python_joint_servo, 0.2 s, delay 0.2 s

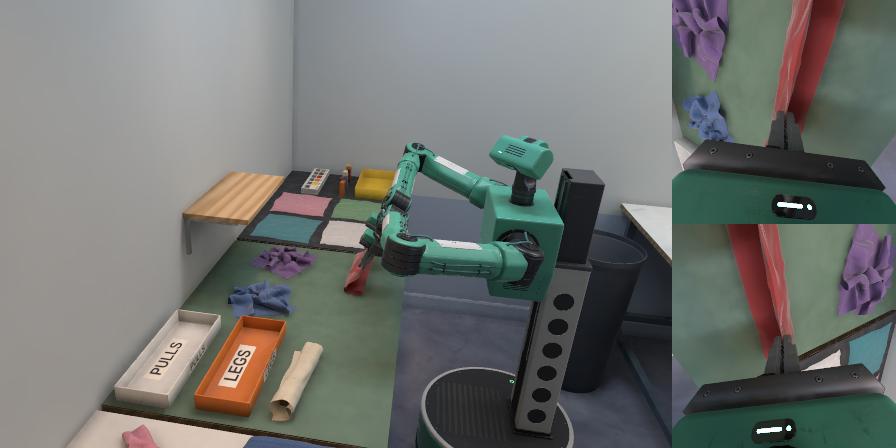R joints 107 30 -103 120 73 -79 3, 550 -71 888, 46 0 -89, 89 -1 46, 2. L joints 104 32 -100 120 71 -81 0, 552 80 888, 46 -1 -89, -89 0 -46, 2. Torso joints 485. Base. Camera 397 1749 1754, 14 -91 -39, -98 -17 5
right.servo_j([1.863, 0.526, -1.801, 2.091, 1.266, -1.372, 0.051])
right.gripper.move(0.002)
left.servo_j([1.806, 0.562, -1.742, 2.097, 1.239, -1.410, 0.006])
left.gripper.move(0.002)
torso.move(0.485)
base.move(0.000, 0.000, 0.000)

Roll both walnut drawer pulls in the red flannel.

right.servo_j([1.840, 0.520, -1.839, 2.204, 1.115, -1.398, 0.196])
right.gripper.move(0.003)
left.servo_j([1.793, 0.556, -1.794, 2.213, 1.086, -1.428, 0.151])
left.gripper.move(0.003)
torso.move(0.486)
